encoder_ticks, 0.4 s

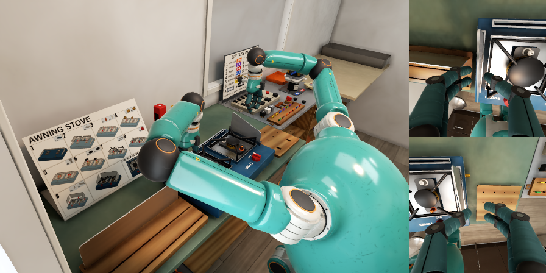R joints 140 93 -87 111 -69 105 -39, 443 -327 211, -4 -12 -99, -5 -99 12, 22, tips 0 -20 146, 12 19 146, -12 19 147. L joints 136 61 -87 106 -71 92 -21, 479 119 148, 1 11 -99, -8 -99 -11, 22, tips 0 20 145, 12 -19 146, -12 -19 147. Torso joints 346. Base. Camera 47 699 752, 44 -71 -55, -83 -56 5
3638,3106,1055,3308,1264,3248,1601,22,0,-20,146,12,19,146,-12,19,147,3598,2739,1056,3254,1236,3097,1805,22,0,20,145,12,-19,146,-12,-19,147,346,0,0,2048

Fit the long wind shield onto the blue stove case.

3638,3106,1055,3308,1264,3248,1601,23,0,-21,146,12,19,146,-12,20,147,3607,2740,1063,3246,1246,3110,1801,23,0,20,145,12,-19,146,-12,-19,147,346,0,0,2048
